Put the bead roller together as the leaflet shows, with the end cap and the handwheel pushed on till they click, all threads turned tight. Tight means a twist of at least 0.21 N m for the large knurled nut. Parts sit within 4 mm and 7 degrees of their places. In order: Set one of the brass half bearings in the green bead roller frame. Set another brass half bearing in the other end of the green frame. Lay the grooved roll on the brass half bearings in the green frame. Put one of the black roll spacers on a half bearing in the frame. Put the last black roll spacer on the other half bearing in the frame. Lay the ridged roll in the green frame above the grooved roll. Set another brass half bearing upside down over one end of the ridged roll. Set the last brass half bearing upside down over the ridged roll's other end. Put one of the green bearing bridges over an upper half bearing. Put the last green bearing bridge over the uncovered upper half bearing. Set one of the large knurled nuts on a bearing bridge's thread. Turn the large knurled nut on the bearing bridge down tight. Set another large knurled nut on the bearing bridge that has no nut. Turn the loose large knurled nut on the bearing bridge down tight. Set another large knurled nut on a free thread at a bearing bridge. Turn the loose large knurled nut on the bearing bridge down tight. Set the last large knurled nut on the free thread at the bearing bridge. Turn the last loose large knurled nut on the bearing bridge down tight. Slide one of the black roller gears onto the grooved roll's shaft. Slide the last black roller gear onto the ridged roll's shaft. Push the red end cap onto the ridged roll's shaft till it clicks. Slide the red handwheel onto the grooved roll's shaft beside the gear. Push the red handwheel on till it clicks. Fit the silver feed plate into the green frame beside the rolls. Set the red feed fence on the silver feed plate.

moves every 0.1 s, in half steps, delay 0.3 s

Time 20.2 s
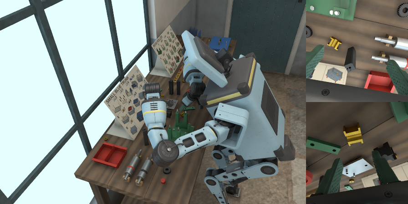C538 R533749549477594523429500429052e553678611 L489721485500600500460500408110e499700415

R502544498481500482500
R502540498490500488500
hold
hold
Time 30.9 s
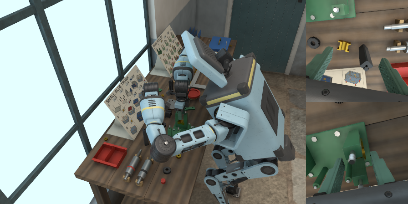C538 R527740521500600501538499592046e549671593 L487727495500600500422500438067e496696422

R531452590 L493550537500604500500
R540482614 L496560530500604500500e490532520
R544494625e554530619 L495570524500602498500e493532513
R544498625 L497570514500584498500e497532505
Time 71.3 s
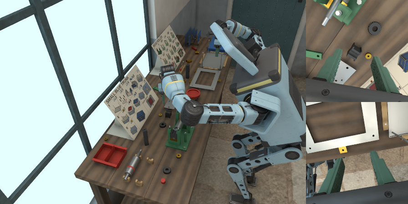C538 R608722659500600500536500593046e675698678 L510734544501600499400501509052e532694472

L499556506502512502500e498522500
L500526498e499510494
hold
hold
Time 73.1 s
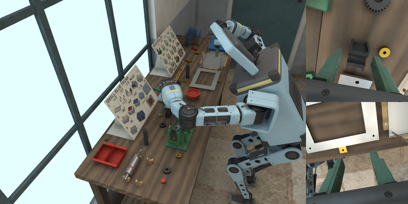C538 R608722659500600500536500593046e676698677 L509762551500600501406500533052e531707477

L500500500500500500468
hold
hold
hold
hold
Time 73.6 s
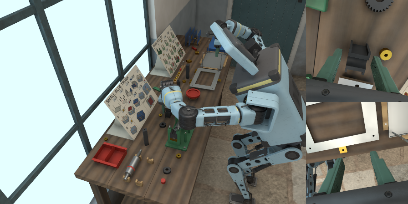C538 R608722659500600500536500593046e676698677 L509763551500600500405500533045e531708477

hold
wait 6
L500468500500496500500
L500434498500488500500
L503402495500464500500e504446493
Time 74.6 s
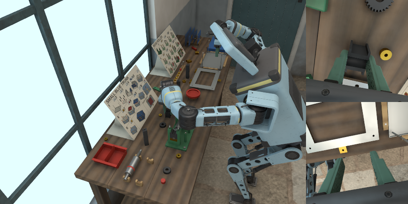C538 R608722659500600500536500593046e676698677 L509763551500600500406500533032e531708477

L509386487500438500500
L515378475500420500500
L524388462500410500500
L534404444500404500500e515452448
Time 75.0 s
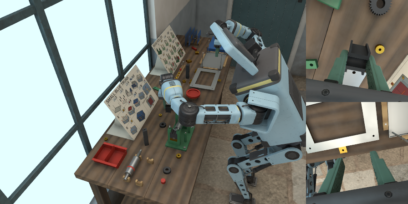C538 R608722659500600500536500593046e676698677 L509748550500600500401500514032e531702476

L543420429500402500500e520454433
L552442413500406498500e525466415
L557466407500414498500e529484406
L548502422500432498500e527500418
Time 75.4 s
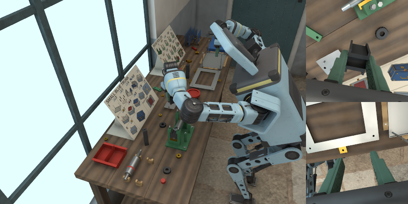C538 R608722659500600500536500593046e676698678 L516723538499600501419500441032e534688465

L533530445498454498500e518516438
L518544471498476498500e509520465
L506542491
L502526500
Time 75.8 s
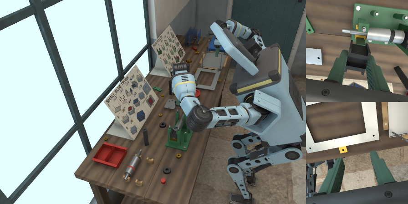C538 R608722659500600500536500593046e676698677 L526722522500600501458501409032e540687448

L500510502
L500502500
hold
hold
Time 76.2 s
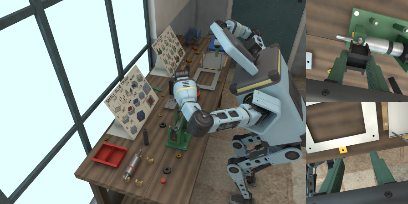C538 R608722659500600500536500593046e676698678 L527728521500600501461501408032e540690446

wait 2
L500500500
L500504500
L500508500
L500510500
L500508500
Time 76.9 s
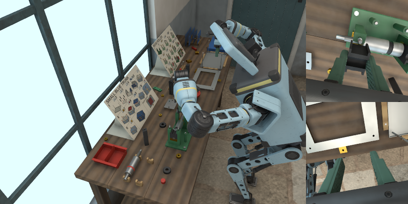C538 R608722659500600500536500593046e675698678 L527729521500600501461501408032e540690446

L500508500
L500510500
L500510500
L500508500
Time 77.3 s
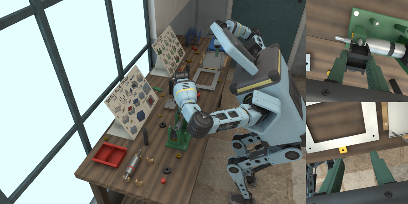C538 R608722659500600500536500593046e675698678 L527731521500600501461501408032e540691445

L500508500
L500510500
L500510500
L500508500
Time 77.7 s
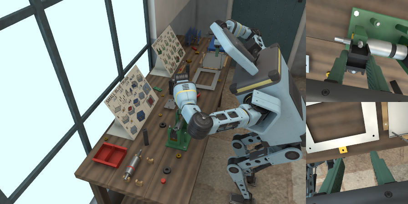C538 R608722659500600500536500593046e675698678 L527734521500600501461501408032e539692445

L502508500
L502510500
L500510500
L500510500
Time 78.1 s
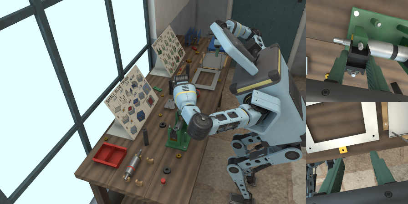C538 R608722659500600500536500593046e675698678 L527736521500600501461501408032e539693445

L500508500
L500508498
L500510498
L500510500
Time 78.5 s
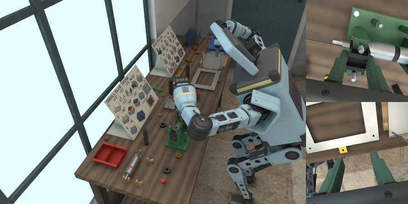C538 R608722659500600500536500593046e676698678 L527738521500600501461501408032e539694445

L502510500
L502510500
L500510500
L500510500
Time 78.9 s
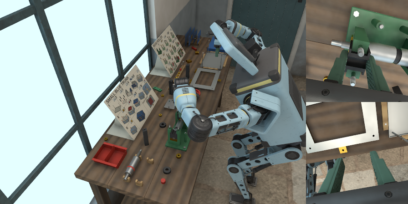C538 R608722659500600500536500593046e676698678 L527741521500600501461501408032e539696445

L500508500
L500508500
L500510500
L502510500
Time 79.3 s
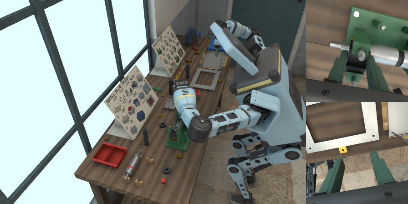C538 R608722659500600500536500593046e676698678 L527743521500600501461501408032e539697444

L502508498
L500506498
hold
hold
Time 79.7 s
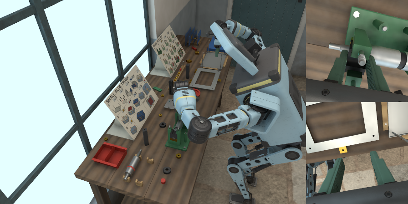C538 R608722659500600500536500593046e676698678 L527745521500600501461501408032e539698444

L500498500500500500500
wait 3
L500500500500500500514
hold
hold
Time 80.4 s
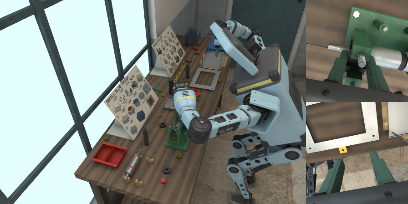C538 R608722659500600500536500593046e675698678 L527746521500600501461501408032e539698444

hold
L500488500
L500462500
L499432496500492500513
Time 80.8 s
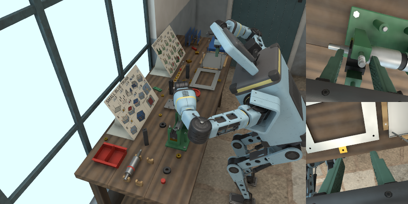C538 R608722659500600500536500593046e675698677 L527746521500600501461501408046e539698444

L493408484500474500500
L479408463498454500500
L459438431498436500500e527476458
L444472401498422500500e537492438
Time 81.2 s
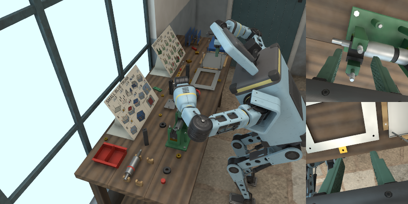C538 R608722659500600500536500593046e675698678 L527735520500600501466501406058e539695444

L437494385500410500500
L436506381500404500500
L434508381498402500500
L434508381498406502500
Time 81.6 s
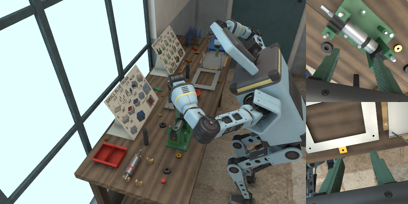C538 R608722659500600500536500593046e676698677 L517724503500600501516501401059e545690436

L436508383498418502500
L442508394498434502500e521508476
L455506420498456502500e513502486
L471504449498474502500e505498495
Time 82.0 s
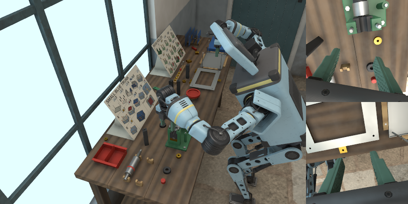C538 R608722659500600500536500593046e676698677 L501726474500600501581500441059e554696423

L486502477
hold
hold
hold
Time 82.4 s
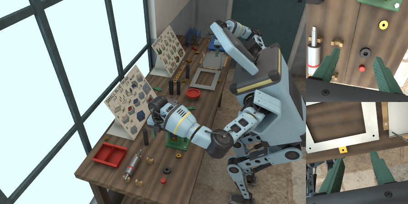C538 R608722659500600500536500593046e676698677 L495727462500600500592500462059e555696421

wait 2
B504497500
B513490500
B523482499
B531475499
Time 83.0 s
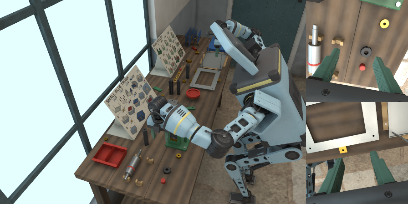C538 R607722659500600500536500593046e675698678 L494726462499600500592500461059e555696422

B537471499
B540468499
B540469499
B536472499
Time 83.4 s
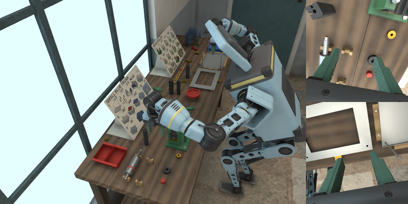C538 R601722671500600500536500593046e671698687 L488727474500600500592500461059e550696431

B530477499
B521483500
B510492500
hold
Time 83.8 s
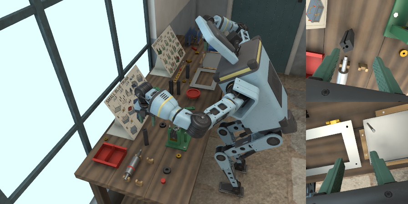C538 R591722690500600500537500593046e660698706 L477727494500600499592500461059e539696450

hold
hold
hold
hold
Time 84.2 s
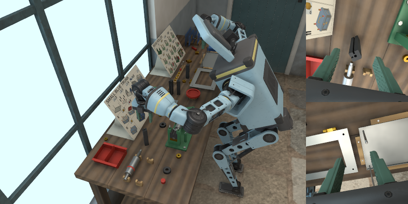C538 R589722694500600500537500593046e657698712 L475727498500600500592500461059e535696457

hold
hold
L488508469
L474516436
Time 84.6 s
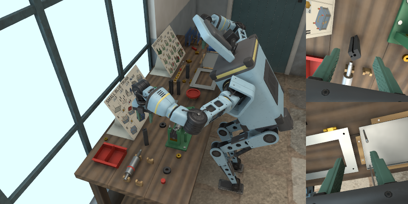C538 R589722694500600500537500593046e657698712 L475727498500600500592500461059e536696456

L460524404
L453530387
L451532376
L451534378e490498510
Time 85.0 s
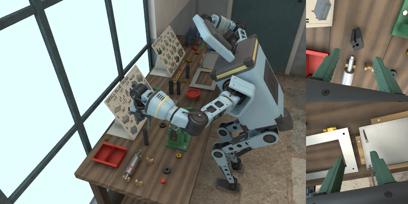C538 R589722694500600500537500593046e657698712 L471729489500600500592500461059e537697455

L454542385
L457548398
L473554431
L487552471
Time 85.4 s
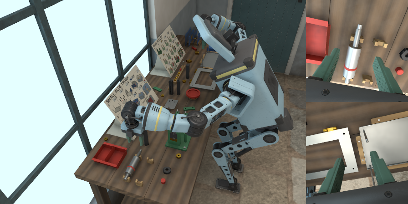C538 R589722694500600500537500593046e657698712 L459737460500600501592500461059e535698457

L495534493
hold
hold
hold
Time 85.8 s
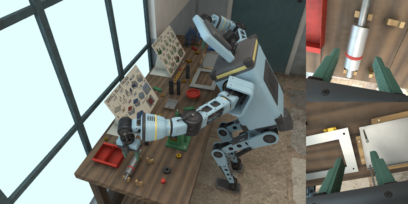C538 R589722694500600500537500593046e657698712 L456748451500600500592500461059e532701459

L498522500502498498500
L498546498
L496556497
L498552498
L500544500
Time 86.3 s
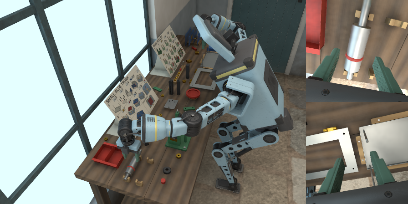C538 R589722694500600500537500593046e657698712 L455749451500600501592500461059e532702459

L500536500502500500500
L500520500
hold
hold
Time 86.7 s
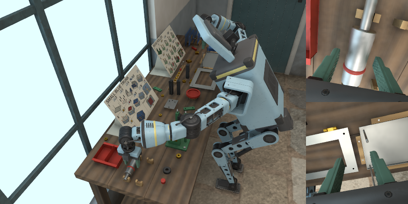C538 R589722694500600500537500593046e657698712 L455761450500600501592500461059e531707460

L500500500500500500468
hold
hold
hold
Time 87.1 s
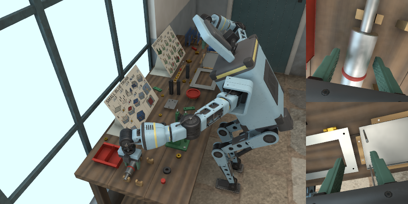C538 R589722694500600500537500593046e657698712 L455763450500600502592500461052e531707460

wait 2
L500474502
L500444502
Re500502500 L506412509e507464495
L519390518
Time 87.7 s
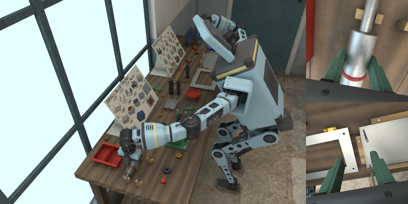C538 R589722694500600500537500593046e657698712 L455763450501600502592500461038e531707460

L536394532
L551410543
L563428553
L569438561500500500500
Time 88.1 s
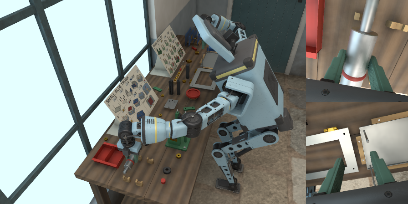C538 R589722694500600500537500593046e657699712 L457745453500600502592500461038e535700456

L575450566
L578456569
L580464569
L582470571500500500500
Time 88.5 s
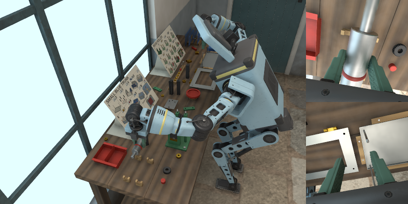C538 R589722694500600500537500593046e657699712 L469733462500600501592500461038e542700449

L584474572
L584476572
L582478571
L582480571
